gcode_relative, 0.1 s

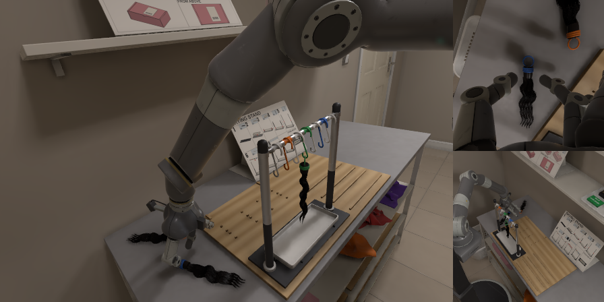R 719 211 68, 20 3 -98, 12 -99 0, 39, tips 0 -32 176, 30 125 157, 0 30 178, -30 119 162. Base. Camera 314 541 588, 49 -76 -42, -86 -49 -12

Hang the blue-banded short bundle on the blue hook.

G91 G1 X1.2 Y-0.8 Z-10.5 A0.0 B0.0 C0.0 S39.5
